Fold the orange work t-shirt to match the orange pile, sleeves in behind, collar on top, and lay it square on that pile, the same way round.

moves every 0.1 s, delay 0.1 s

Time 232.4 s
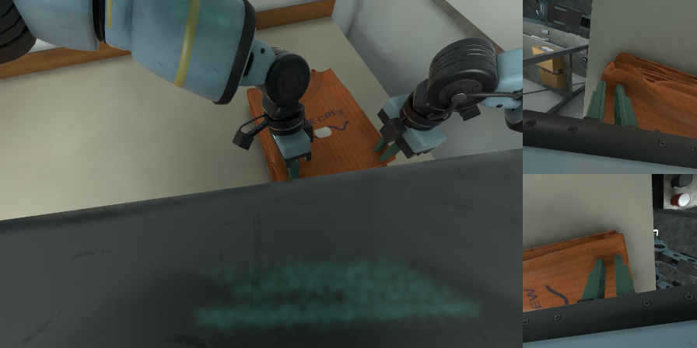C566 R568609312500600500529499404015e633534278 L515608297520592467477537590014e440520298 E491566

R500511500 L500511500e503505501
R500507499500500501497 L500508499
R500505500500500501509
hold
hold
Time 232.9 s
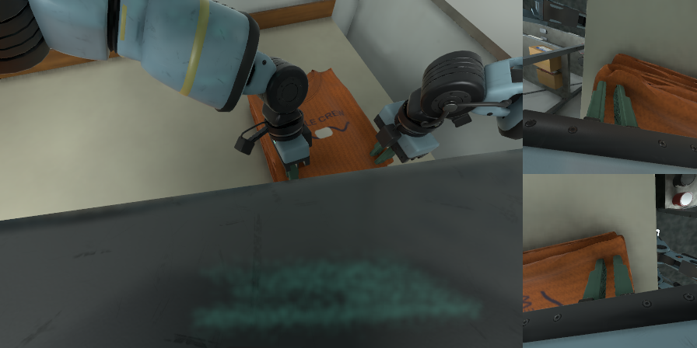C566 R568613312500600500529500404012e633535279 L516612298520592467477537590013e441522298 E491566

hold
hold
R501499501 L500499500
R501492501 L500493500500501500503
R500485501 L500487500
R499480500500500500503 L499482500
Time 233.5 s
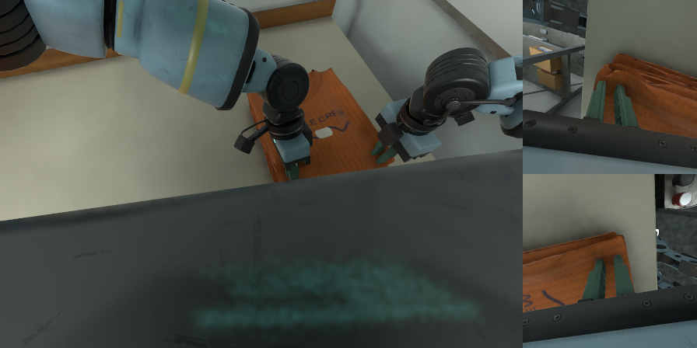C566 R568611312500600500529500404014e633534277 L516610297520592467477537590016e440521298 E491566

R499478501 L499479500
R500477502500500500516 L499479501500500500514
R499476502499500499500 L497478502501500501500
R498476502498500499531 L494478502502500503515
R496475504497500499500 L489477502503499504500e498475491
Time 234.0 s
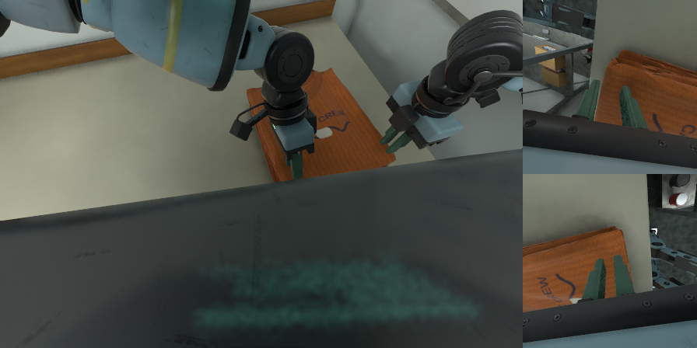C566 R568599313500600499529499404018e634532276 L515599297519593468477536590030e438514296 E491566

R494476506497500499526 L484478502503499504515e494473489
R492476508498500499500 L480479502503500504500e490476489
R491478508497500499514 L476481503503500504513e486479489
R490477509498500499500 L474479504504500504500
R489480509498500499510 L472482503503500504511
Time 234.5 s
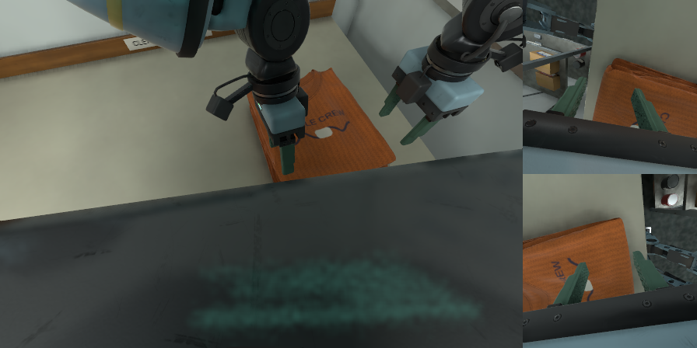C566 R564586316502600495529494404072e630526281 L506587299513596474474529592072e433501290 E491566

R490482509497500499500 L472484503503500503500
R490484509498500500508 L473485503502500503507
R491487508498500500500 L475488503502500503500
R492489507 L479491502502500502500
R495494504 L488495501
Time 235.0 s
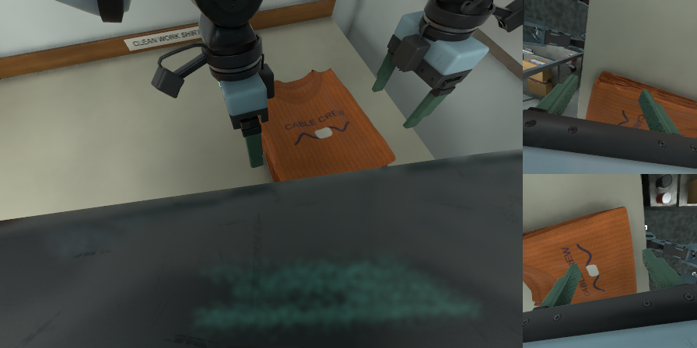C566 R559577320502600491529491405090e624520287 L493579300508597479472523593090e423494285 E491566

L496498500500500501500
hold
R501500500 L501500500
hold
hold
